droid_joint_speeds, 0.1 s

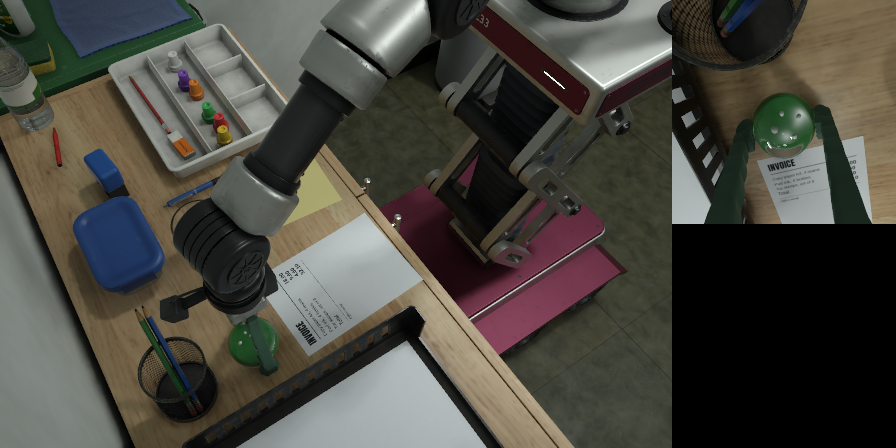R joints -15 76 -5 49 5 54 12, 712 163 27, -1 0 -100, -1 -100 0, 67. Torso joints 291. Camera 785 486 799, -29 -46 -84, -84 54 0

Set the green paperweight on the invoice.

[-0.01, -0.13, 0.00, 0.14, 0.00, -0.02, 0.00, 0.40, 0.000]
